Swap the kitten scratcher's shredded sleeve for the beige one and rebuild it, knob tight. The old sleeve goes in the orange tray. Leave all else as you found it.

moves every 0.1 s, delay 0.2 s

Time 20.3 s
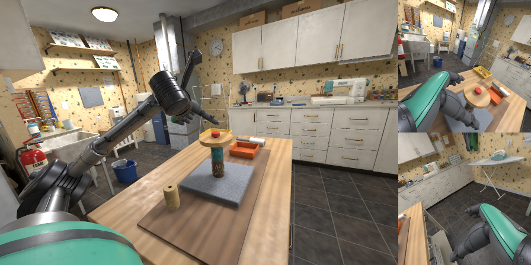C518 R600563294486559579599504515096t515488623i521606624m504606625r487607622l472604602e595588187 L498528371559560555563509423096t515512623i521394624m504394625r487393622l472396602e415549322 E548512

hold
R500497500e497501502 L500497499
R499490499e491501507 L499490499e499492499
R499482499e485497509 L498482499e498484498
R499476499e483491509 L498476498e496473496
R499472499501500499500e484486510 L499473499501500500500e492461493
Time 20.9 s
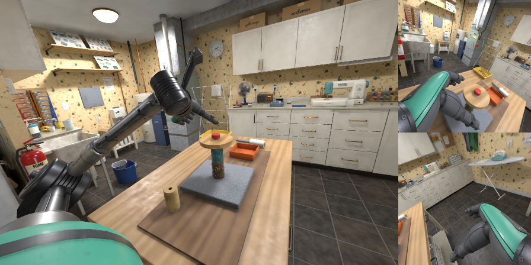C517 R601562295486559579599504515096t515488623i521606624m504606625r487607622l472604602e593593191 L500528372559560555563509423096t515512623i521394624m504394625r487393622l472396602e416550323 E548512

R499475499e486486508 L500475499e491460492
R500480500e488486506 L501479500e492464492
R501481501e489485505 L501480501e493466492
R500482501e489485504 L501481501e493466493
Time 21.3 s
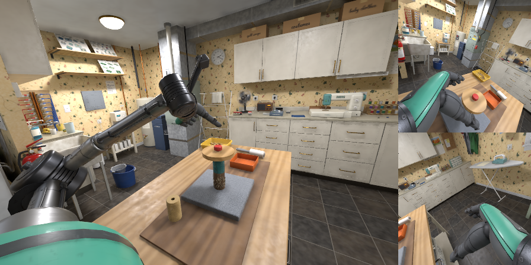C516 R604562298486559580599503515096t515488623i521606624m504606625r487607622l472604602e590596198 L503527375559559555563509423096t515512623i521394624m504394625r487393622l472396602e416542323 E548512

R500480500e489484505 L500481500e494466493
R500481500e489484505 L500481499e495468493
R500482500e488485506 L500481500e496470495
R501483500499500501500e486486507 L500482501499500500500e497472496
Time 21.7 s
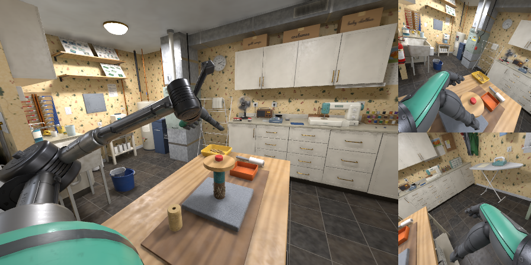C515 R607563300486559580599504515096t515488623i521606624m504606625r487607622l472604602e588599202 L506528378559559555563509423096t515512623i521394624m504394625r487393622l472396602e416537322 E548512

R501486501e484488506 L501486501e498478498
R500492501e483494505 L501492501e499487500
R500499500e488501504 Le500497501
hold
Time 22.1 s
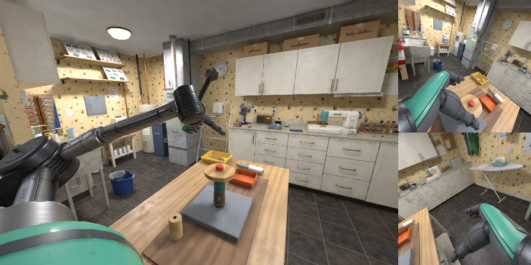C514 R609566302486559579599505515096t515488623i521606624m504606625r487607622l472604602e583603206 L508531380559559554563509423096t515512623i521394624m504394625r487393622l472396602e417536323 E548512

hold
hold
hold
B500498503
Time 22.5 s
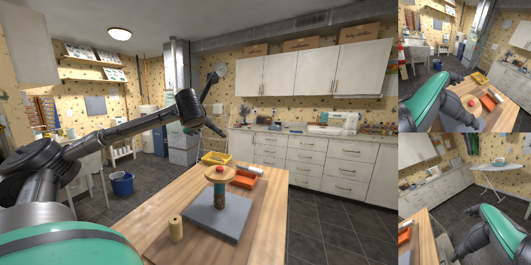C514 R609567302486559579599505514096t515488623i521606624m504606625r487607622l472604602e582604206 L508532380559560554563509422096t515512623i521394624m504394625r487393622l472396602e417536323 E548512

B501491513
B504482527
B506473540
B507465551
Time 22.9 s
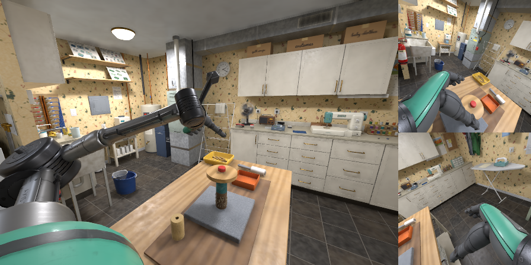C514 R609566302486560579599504514096t515488623i521606624m504606625r487607622l472604602e582604205 L508532380559559554563508422096t515512623i521394624m504394625r487393622l472396602e419536324 E548512

B509459560
B511454568
L501500500 B511451573
B511451574
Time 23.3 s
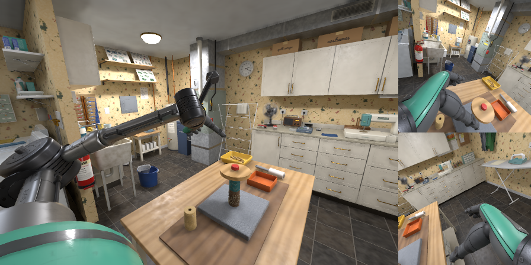C514 R609566302486559579599504514096t515488623i521606624m504606625r487607622l472604602e580604206 L508531380559559554563508422096t515512623i521394624m504394625r487393622l472396602e418536327 E548512

B511452572
B511454567
B509459560
B507466550
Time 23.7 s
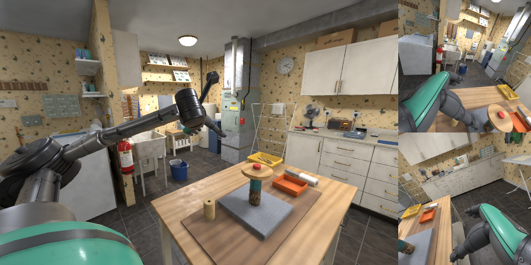C514 R609566302486559579599505514096t515488623i521606624m504606625r487607622l472604602e580604207 L508531380559559554563509422096t515512623i521394624m504394625r487393622l472396602e417536327 E548512

B505474539
B503483526
B501492512
B502496505
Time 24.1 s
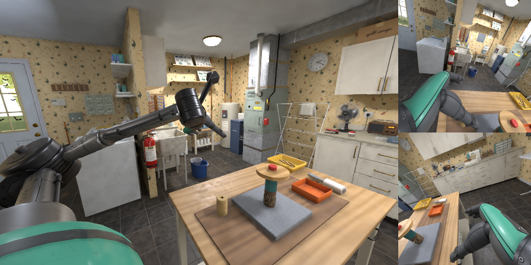C514 R609567302486559579599505514096t515488623i521606624m504606625r487607622l472604602e581604207 L508531380559560554562509422096t515512623i521394624m504394625r487393622l472396602e416536324 E548512

B504495509
B507490517
B510485524
R504500498 B513480532
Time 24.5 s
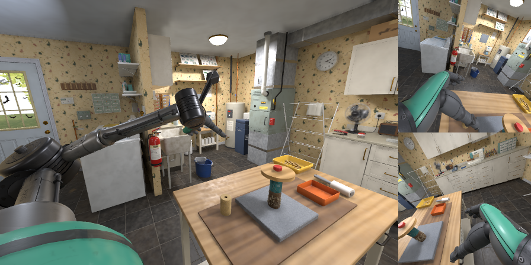C514 R609566302486560579599504514096t515488623i521606624m504606625r487607622l472604602e583603206 L508532380559559554563508422096t515512623i521394624m504394625r487393622l472396602e418536322 E548512

B517476539
B520472546
B522469552
B525466558
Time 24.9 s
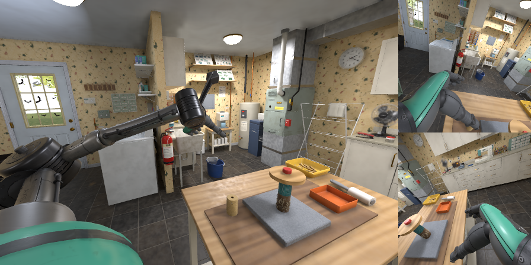C514 R609566302486559579599504514096t515488623i521606624m504606625r487607622l472604602e583603207 L508531380559559554563509422096t515512623i521394624m504394625r487393622l472396602e417536323 E548512

B528462564
B530459569
B531457573
B533455576
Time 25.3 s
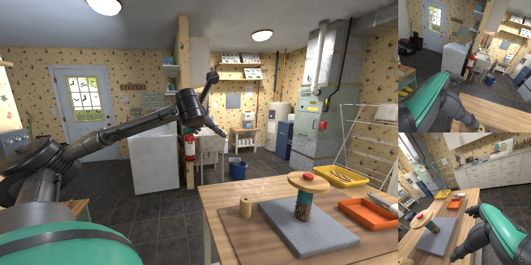C514 R609566302486559579599504514096t515488623i521606624m504606625r487607622l472604602e579603205 L508531380559559554563509422096t515512623i521394624m504394625r487393622l472396602e417536326 E548512

B535453579
B536452581
B537452583
B537451584
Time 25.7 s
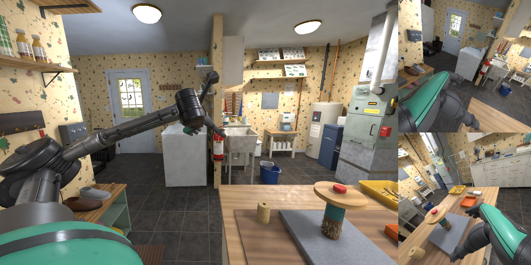C514 R609566302486559579599504514096t515488623i521606624m504606625r487607622l472604602e583603207 L508531380559559554563509422096t515512623i521394624m504394625r487393622l472396602e417536323 E548512

B537451583
B537452582
B536452582
B535453580
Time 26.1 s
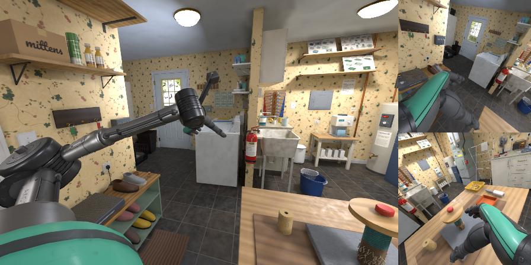C514 R609566302486559579599505514096t515488623i521606624m504606625r487607622l472604602e579603205 L508531380559559554563509422096t515512623i521394624m504394625r487393622l472396602e417536327 E548512

B533455576
B532457572
B530459569
B528462564
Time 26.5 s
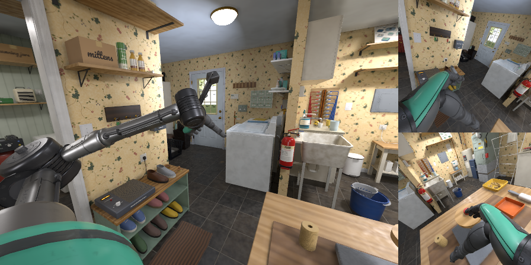C514 R609566302486559579599505514096t515488623i521606624m504606625r487607622l472604602e582603207 L508531380559559554562509422096t515512623i521394624m504394625r487393622l472396602e417536324 E548512

B525465558
B522469553
B520472547
B517476540
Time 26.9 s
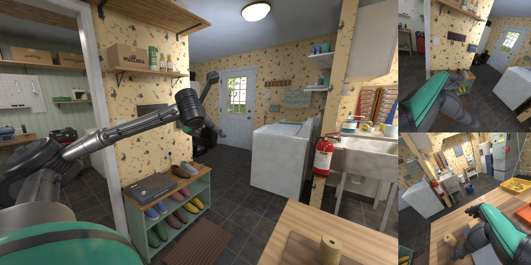C514 R609566302486559579599505514096t515488623i521606624m504606625r487607622l472604602e582603207 L508531380559560554562509422096t515512623i521394624m504394625r487393622l472396602e416536323 E548512

B513480533
B510485525
B508489518
B504494510
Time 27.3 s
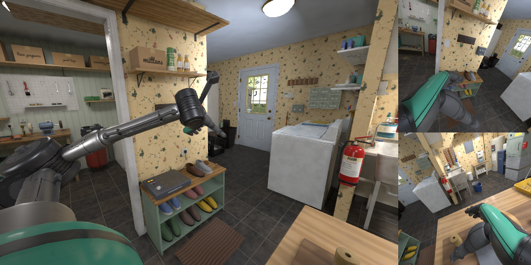C514 R609566302486559579599505514096t515488623i521606624m504606625r487607622l472604602e582603207 L508531380559560554563509422096t515512623i521394624m504394625r487393622l472396602e416536323 E548512

hold
hold
hold
hold
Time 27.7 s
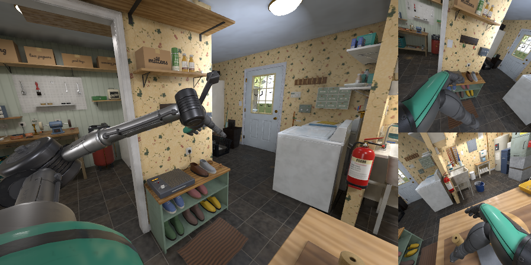C514 R609566302486559579599505514096t515488623i521606624m504606625r487607622l472604602e582603207 L508531380559560554563509422096t515512623i521394624m504394625r487393622l472396602e417536323 E548512

hold
hold
E488505
E463515
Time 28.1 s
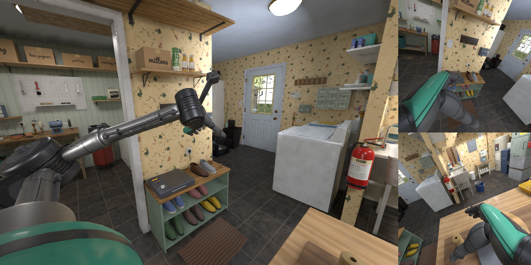C514 R609566302486559579599505514096t515488623i521606624m504606625r487607622l472604602e582603207 L508531380559560554563509422096t515512623i521394624m504394625r487393622l472396602e417536323 E548512

E430529
E398543
E373553
E357560
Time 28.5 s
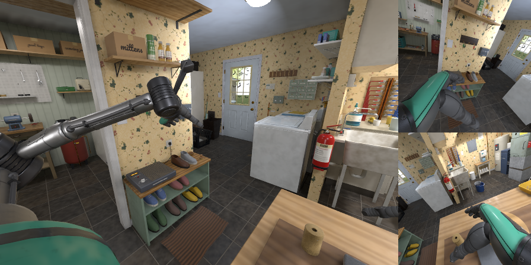C522 R580563332462559571590505544096t515488623i521606624m504606625r487607622l472604602e584600233 L461528375540560570583509445096t515512623i521394624m504394625r487393622l472396602e391533293 E530520

E354561
E363557
E384548
E414536
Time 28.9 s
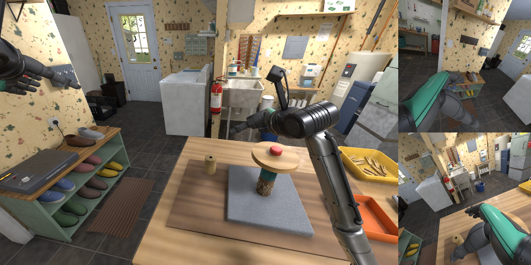C535 R513557359431559541553505584096t515488623i521606624m504606625r487607622l472604602e568595277 L389523333497560580600509497096t515512623i521394624m504394625r487393622l472396602e372527227 E498533

E450521
hold
hold
hold
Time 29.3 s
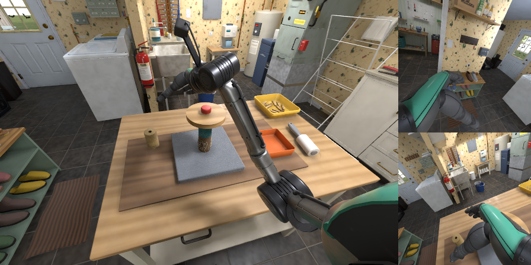C542 R474555358422559519527505596096t515488623i521606624m504606625r487607622l472604602e551592295 L363520297474560576596509526096t515512623i521394624m504394625r487393622l472396602e378525191 E482540

hold
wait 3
Le502494498
Le504488495
Rt500502501i500498501m500498500r500498500l500499501 L500500500t500498501i500502501m500502500r500502500l500501501e504488494
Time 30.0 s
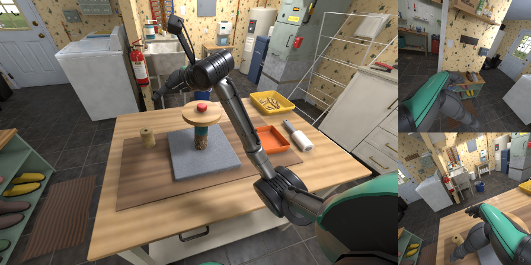C542 R473555358422559518526505596096t515488623i521606624m504606625r487607622l472604602e550592296 L362520296473560576596509527096t515512623i521394624m504394625r487393622l472396602e378524189 E481540

R503500501499501497500t500507501i500493501m500492500r500492500l500495503 L499507502500501496500t500493501i500507501m500508500r500508500l500505503e500502500
R507501503497503493500t500511501i500489501m500488500r500488500l500492504 L498516505501501492500t500489501i500511501m500512500r500512500l500508504e496514504
R509501505495505488500t500512500i500487500m500488500r500488500l500492504 L497527509502502488500t500488500i500513500m500512500r500512500l500508504e494525507
R511499506493506485500t500511500i500490500m500489500r500489500l501492504 L497533513502502484500t500488500i500511500m500512500r500512500l501508504e493535510
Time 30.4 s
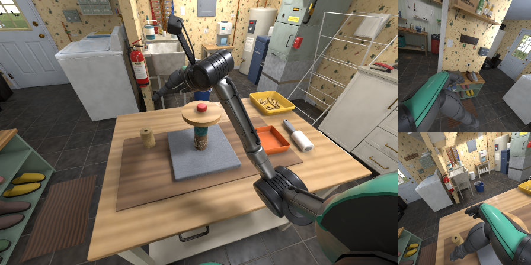C542 R474555358424562518527505596092t515493624i521600626m504601625r488601622l472601604e550590298 L362522297476560576596505526093t515507624i521400626m504399625r488399622l472399604e378524189 E481540

R513499507492506484500t500509501i500496500m500497500r500494500l501494503 L499538515502503482500t500488500i500511500m500512500r500512500l501508503e494535513
R514498508493506483500t500503500i500499500m500499500r500499500l500501500 L501539515502503482500t500486500i500512500m500512500r500512500l501511502e497529509
R514500507493506483500t500503500i500499500m500499500r500499500l500498501 L506541516502503482500t500488500i500511500m500512500r500511500l500512500e498532509
R512496507493506483500t500513499i500493500m500495500e512461525 L510537518502504482500i500503500m500502500r500505500l499507499e500535515
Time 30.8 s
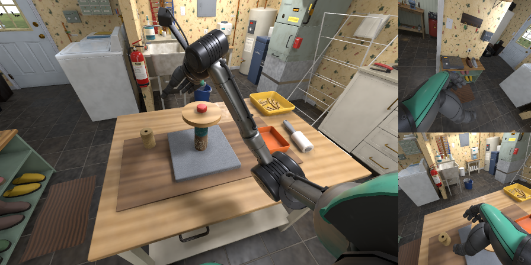C542 R481556361444581517538507592068t515507625i521589625m504591625r488589622l473591608e548581305 L362539303497561579595477522057t515489624i521417626m504417625r488417622l473413610e376538193 E481540

R511501507493506483500t499500500i500499500m500499500l500498501e535441530 L515537520501505482500t500502500i500501500m500501500r500501500l499498499e501534517
R515505508493507483500t500496500m500499500e539434525 L519536521501505482500t500499500i500502500m500502500r500502500l500501500
R517508508492507483500t500493500e526438517 L523536522502505483500t500490498i500508499m500505499l500503500
R516508508492506484500e515447510 L526535522502505483500t500499500i500502500m500501500l500503500
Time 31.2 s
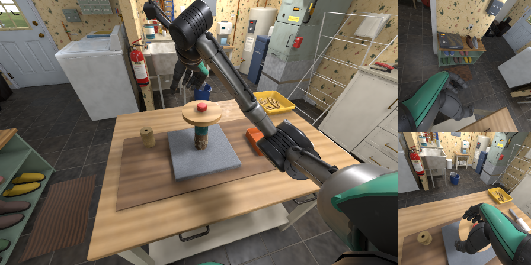C542 R486556364465593513547505588060t515511624i521586626m504588625r488588622l473590609e557559316 L367554311516558580588455516048t515484624i521422626m504421625r488422622l472418609e376552200 E481540

R514510508492506484500e505454506 L530534523501506482500t500497500i500502500m500502500l500502500
R512509508493506485500e499461503 L533531524501506482500t500504501i500498500m500500501
R511508507494505488500e497472501 L537529524501506483500
R508505504496503492500e497482500 L540526523501507484500
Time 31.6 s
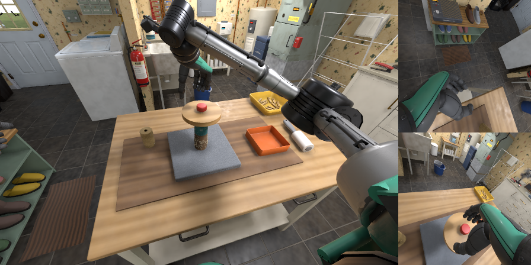C542 R494561368492600504558502582066t515507624i521588625m504588625r488588622l473590609e560539320 L382570322539547579571430506039t515480624i521426625m504425625r488424622l473422609e379564208 E481540

R504503502498502496500e497491500 L543523522501507485500
R501500500 L545519521501507485500
L546517520501507485500
L547514519501507486500
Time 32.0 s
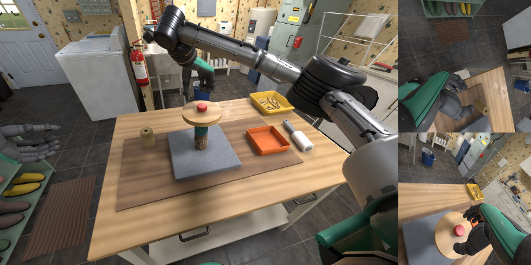C542 R496563369500600500561500579066t515507624i521588625m504588625r488588622l473590609e559534320 L401580332557535574553415499042t515482624i521425625m504424626r488424622l473422609e385575218 E481540

L549511517500507487500
L550509516500507487500
L551506515500507487500
L551504514500508488500
